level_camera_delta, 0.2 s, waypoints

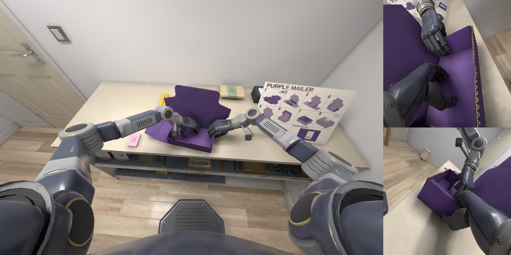R 132 627 394, -27 96 2, -96 -27 6, 7, tips 16 43 121, 20 66 126, 4 64 125, -13 63 121, -28 61 109. L -11 637 416, 1 100 0, -96 1 -28, 58, tips 18 -15 123, 22 -89 125, 4 -86 124, -12 -85 121, -27 -87 109. Base. Head 0 54. Camera 654, 0 81 59, 100 0 0

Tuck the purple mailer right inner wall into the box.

R509494501500500501493t503518491i501480493m500492496r500498500l500499500 L493526499500500501493t497498501i499506500m500501501r500500500l500501500 B500500500 E500499
